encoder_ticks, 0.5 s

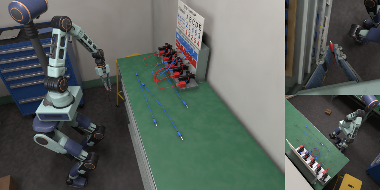R joints -74 27 -15 125 -11 34 118, 262 290 754, 16 -18 -97, -75 -66 0, 11. Torso joints 236. Base. Camera 669 -1027 1772, -8 76 -64, 100 6 -6
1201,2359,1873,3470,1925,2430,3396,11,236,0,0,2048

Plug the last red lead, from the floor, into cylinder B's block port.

1202,2368,1875,3470,1925,2422,3398,0,288,0,0,2048
